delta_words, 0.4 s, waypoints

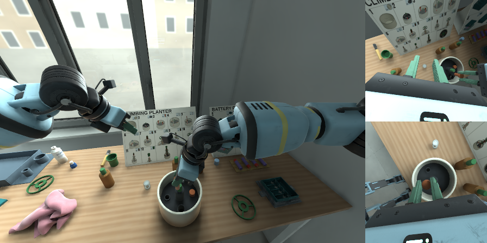R -19 373 251, -37 93 5, 13 0 99, 22. L -189 245 354, 24 83 50, 90 -1 -43, 34. Base. Camera 565, 0 52 86, 100 0 0

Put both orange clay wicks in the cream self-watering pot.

R left 19 down 23 near 6 ccw 5 close 22 L right 1 tipaway 0 B500500500
